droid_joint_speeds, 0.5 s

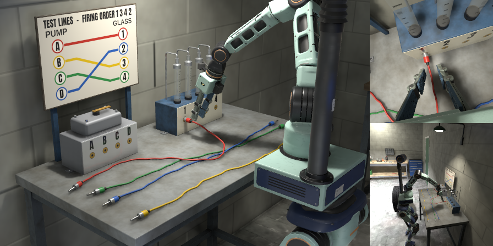R joints 61 38 55 112 -54 30 27, 562 -141 958, 38 -1 -92, -2 -100 0, 34. Torso joints 371. Base. Camera -641 1307 1627, 62 -70 -35, -75 -66 0

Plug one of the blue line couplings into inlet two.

[0.09, -0.29, -0.18, 0.13, 0.11, -0.05, 0.49, 0.75, 0.000, 0.000, 0.000, 0.000]
